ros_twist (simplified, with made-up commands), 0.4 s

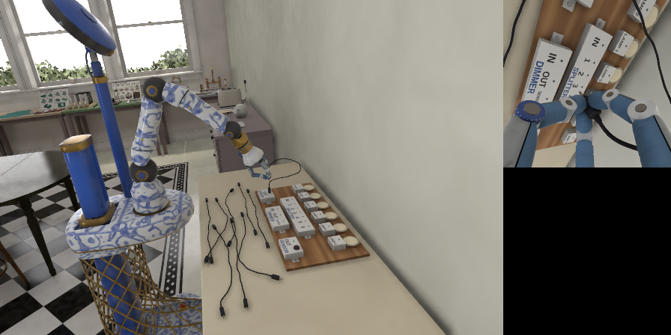R 565 -58 200, 51 2 -86, 86 -8 50, 6, tips 0 -10 144, 12 3 145, -11 2 145. Base. Camera 347 -1290 750, 12 92 -38, 98 -16 -9

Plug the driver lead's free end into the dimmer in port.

twist: {linear: {x: 0.031, y: -0.008, z: -0.230}, angular: {x: -0.06, y: -0.09, z: 0.09}}
gripper: {position: 0.000}
thumb: {thumb_x: 0.000, thumb_y: 0.000, thumb_z: 0.000}
index: {index_x: 0.002, index_y: 0.000, index_z: 0.002}
middle: {middle_x: 0.000, middle_y: 0.002, middle_z: 0.002}
cmd_vel: {linear: {x: 0.000, y: 0.000}, angular: {z: 0.000}}
